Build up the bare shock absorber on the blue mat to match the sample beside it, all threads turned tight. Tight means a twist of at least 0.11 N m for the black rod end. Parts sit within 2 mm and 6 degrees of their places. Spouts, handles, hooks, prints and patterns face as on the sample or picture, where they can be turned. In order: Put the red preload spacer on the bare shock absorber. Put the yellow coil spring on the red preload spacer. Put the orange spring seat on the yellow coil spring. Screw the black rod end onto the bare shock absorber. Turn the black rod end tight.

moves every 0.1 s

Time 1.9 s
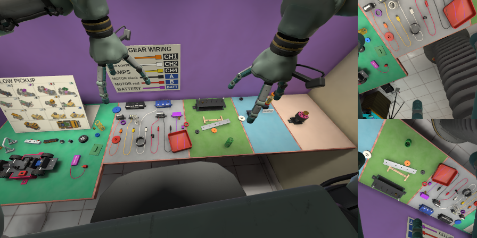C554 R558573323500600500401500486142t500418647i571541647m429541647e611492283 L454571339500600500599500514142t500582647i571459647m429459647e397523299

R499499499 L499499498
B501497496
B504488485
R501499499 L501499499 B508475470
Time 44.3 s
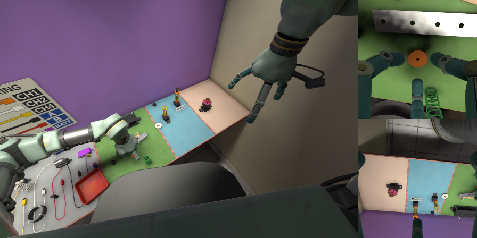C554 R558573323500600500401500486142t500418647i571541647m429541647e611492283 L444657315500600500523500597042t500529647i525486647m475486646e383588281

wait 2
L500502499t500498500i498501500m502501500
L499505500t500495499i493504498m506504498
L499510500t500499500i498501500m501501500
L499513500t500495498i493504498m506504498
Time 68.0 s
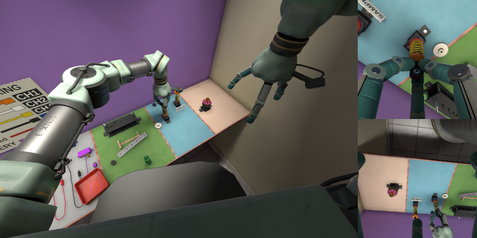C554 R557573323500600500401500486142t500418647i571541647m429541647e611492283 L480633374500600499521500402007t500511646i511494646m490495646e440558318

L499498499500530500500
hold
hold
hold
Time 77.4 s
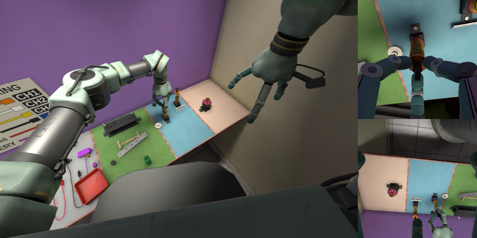C554 R557573323500600500401500486142t500418647i571541647m429541647e611492282 L480633374500600499552500585020t500518646i515491647m484491647e440560318

L499498498500425501500
L499498498501424500500
L499498498501424500500
L499499498500424500500
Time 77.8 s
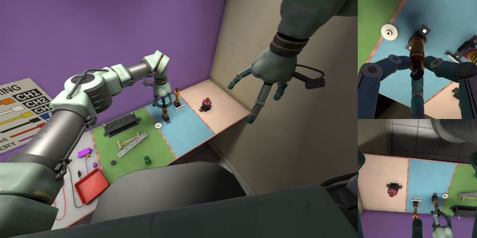C554 R557573323500600500401500486142t500418647i571541647m429541647e611492283 L480633374500600500473500596020t500518646i515491647m484491647e439563317

L499498498500424500500
L499499498500424500500
L500499498500424500500
L499499498500424500500
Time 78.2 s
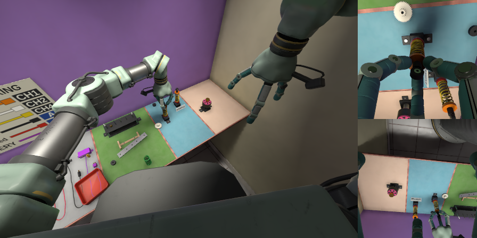C554 R557573323500600500401500486142t500418647i571541647m429541647e611492283 L481633374500600500411500545020t500518646i515491647m484491647e439565317

L499498498500424500500
L499498498500425500500e505512498
L499499498500428500500
L499499498500447500500
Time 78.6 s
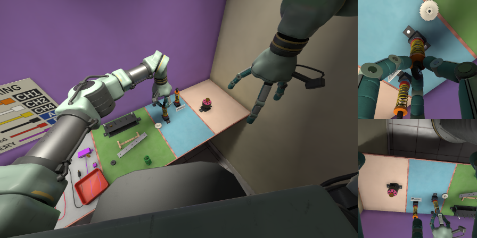C554 R557573323500600500401500486142t500418647i571541647m429541647e611492283 L480633374500600500406500465020t500518646i515491647m484491647e440569317

hold
hold
hold
hold
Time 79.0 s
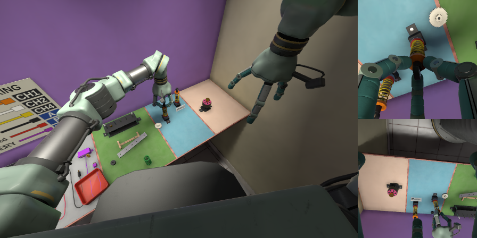C554 R557573323500600500401500486142t500418647i571541647m429541647e611492283 L480633374500600500419500442020t500518646i515491647m484491647e440570316

hold
Lt500496500i496503500m505503500
hold
L499498499500501500500t500495500i495503500m505503500
L499498498500502500500t500495500i495503500m505503500
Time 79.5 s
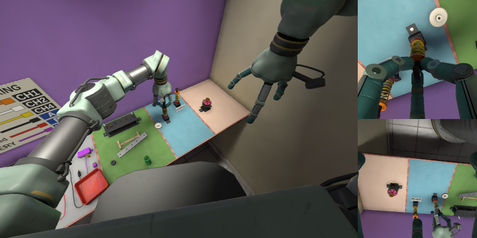C554 R557573323500600500401500486142t500418647i571541647m429541647e611492283 L481633374500600500418500442011t500513647i512493647m489494647e440570316

Lt500496500i499500499m501500499
L499499498500506500500t500498498i495502497m505502497
L499499498500524500500t500494496i490506494m510506494
L499499499500546500500t500492495i487508492m513508492
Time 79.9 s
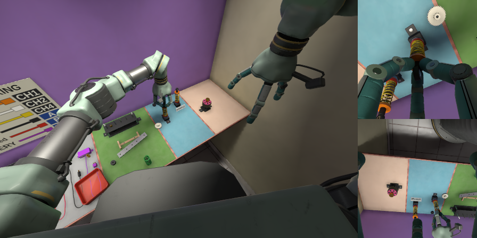C554 R557573323500600500401500486142t500418647i571541647m429541647e611492283 L481633374500600499412500453008t500512646i511494647m490494647e440569316

L499498499501564500500t500494497i490507494m510506494
L499498498501572500500i490506495
L498498498500575500500t500493496i489506494m511506494
L498498498500575500500t500491496i488507493m512507493
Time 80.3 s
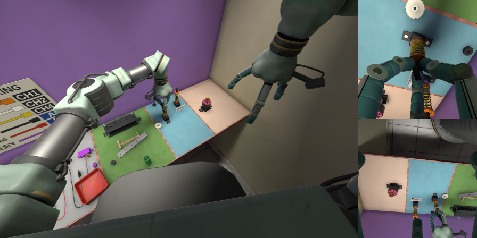C554 R557573323500600500401500486142t500418647i571541647m429541647e611492283 L481633374500600500404500528008t500512646i510494646m490494646e439566317

L498498499500576500500t500490495i486508492m514507492
L499498499500576499500
L499498498500576500500
L499498498500576500500m514508492
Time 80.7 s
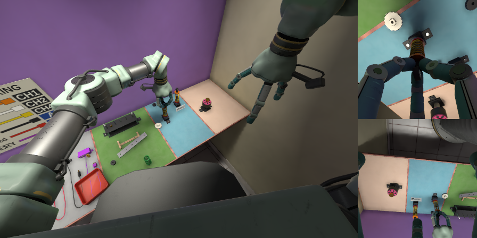C554 R557573323500600500401500486142t500418647i571541647m429541647e611492283 L480633374500600500456500590007t500511646i510494646m490494646e439564317

L499498498500576500500
L499498499500576500500
L499498498500576500500
L499498498500576500500
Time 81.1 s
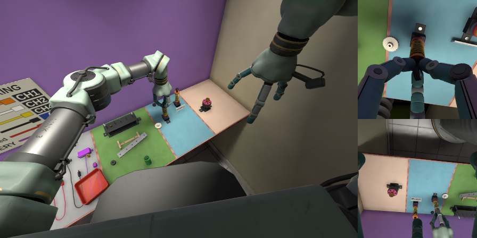C554 R557573323500600500401500486142t500418647i571541647m429541647e611492283 L480633374500600500536500593007t500512646i510494646m490494647e440561318

L499498498500576500500e504499500
L499498498500576499500
L499498498500576499500
L499498498500576499500
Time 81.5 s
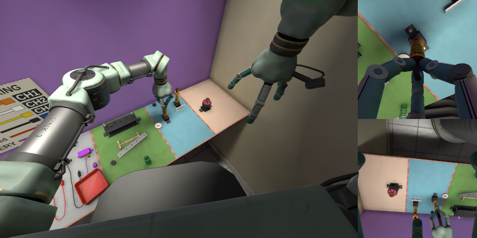C554 R557573323500600500401500486142t500418647i571541647m429541647e611492282 L480634374500600500593500536007t500512646i510494646m490495647e440560318

L499498498500576500500
L499498498500576500500
L499498498500576500500
L499498498500576500500
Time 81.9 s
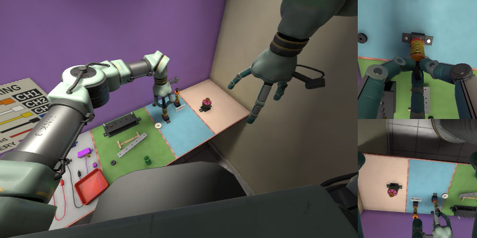C554 R557573323500600500401500486142t500418647i571541647m429541647e611492282 L480634374500600500589500455007t500512646i510494646m490495647e440558318

L499498498500576500500
L499498498500576500500
L499498498500575500500
L499498498500572499500
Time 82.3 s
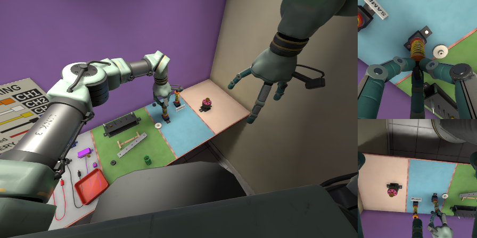C554 R557573323500600500401500486142t500418647i571541647m429541647e611492282 L481634374500600500528500404007t500512646i510494646m490495647e441556318

L498497498500553500500
hold
L498498498500512500500
Lt500494497i491506494m510505494
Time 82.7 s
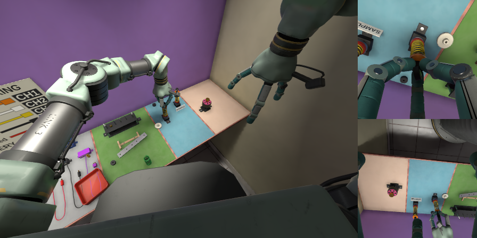C554 R557573323500600500401500486142t500418647i571541647m429541647e611492282 L480634374500600500491500400007t500512646i510494647m490495646e441555318

hold
L499498498i491506495m510505495
hold
L499498498500499500500t500497499i495503498m505503498
L499498498500498500500t500499500i499500500m500500499
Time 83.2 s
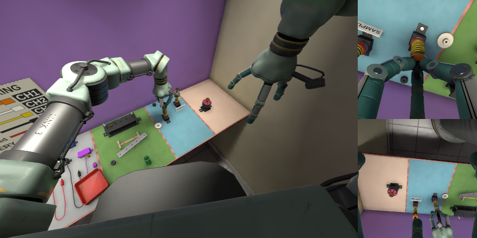C554 R557573323500600500401500486142t500418647i571541647m429541647e611492282 L480634374500600500491500400008t500512646i511494647m490494647e441556318

L499498498500486500500t500501500i501499500m499499500
L499498498500464500500t500503499i502499499m498499499
L499498498500443500500t500504499i503498499m497498499
L499498498500431500500m497499500
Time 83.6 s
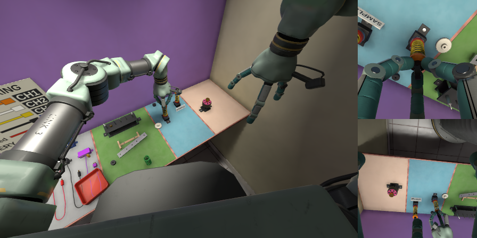C554 R557573323500600500401500486142t500418647i571541647m429541647e611492283 L480633374500600500521500402014t500516646i513493646m488493646e441556318

L499498498500426500500t500501500i503498500m497498500e501509499
L499498498501425500500t500500501
L499499498501424500500t500501501
L499499498500424500500
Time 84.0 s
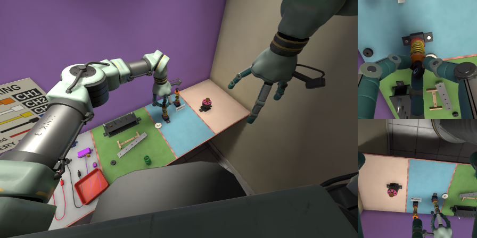C554 R557573323500600500401500486142t500418647i571541647m429541647e611492282 L480633375500600500585500448019t500517646i516491646m485491646e440557318

L499499498500424500500
L499498498500424500500
L500498498500424500500
L500498498500424500500
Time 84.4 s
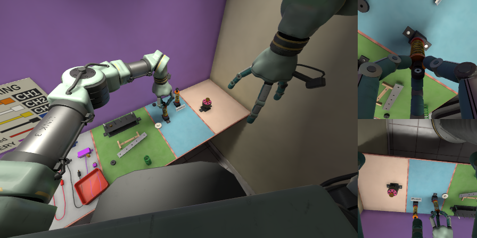C554 R557573323500600500401500486142t500418647i571541647m429541647e611492282 L480633374500600500596500528020t500518647i516491646m485491646e440559318

L499498498500424500500
L499498498500424500500
L499498498500424500500
L499499498500424500500e503511499
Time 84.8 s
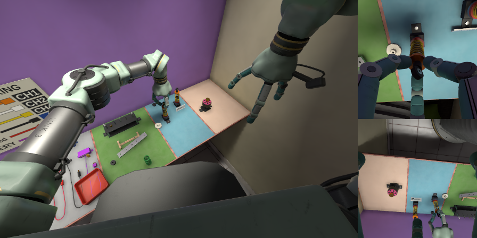C554 R557573323500600500401500486142t500418647i571541647m429541647e611492282 L480633374500600500544500590020t500518647i516491646m485491646e440560318

L499499498500424500500
L499499498500424501500
L499498498500424501500
L499498498500424501500
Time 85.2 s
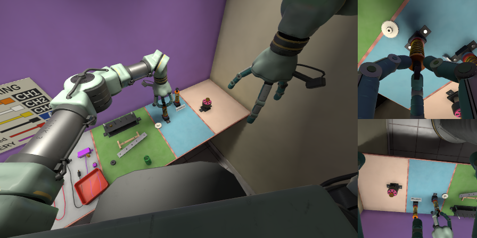C554 R557573323500600500401500486142t500418647i571541647m429541647e611492282 L480633374500600500464500593020t500518647i516491646m485491646e440563318

L499498498500425500500
L499499498500425500500
L499499498501424500500
L499499498500424500500
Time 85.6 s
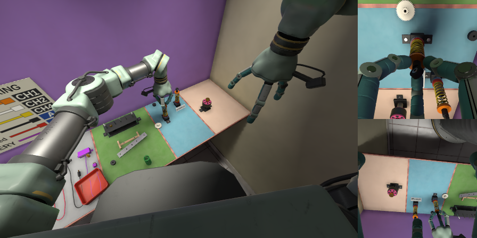C554 R557573323500600500401500486142t500418647i571541647m429541647e611492282 L480633374500600500407500537020t500518647i516491646m485491646e439565317

L499498498500436500500
L499498498500459500500
L499498498500480500500
hold
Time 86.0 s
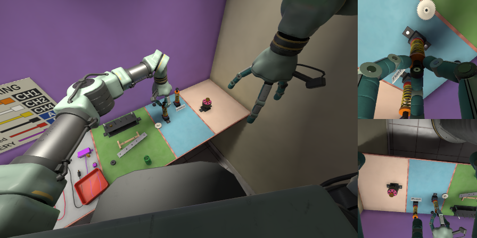C554 R557573323500600500401500486142t500418647i571541647m429541647e611492282 L480633374500600500402500482020t500518647i516491646m485491646e440566317

hold
L499499498
Lt500496500i497501500m503502500
Lt500495500i496502500
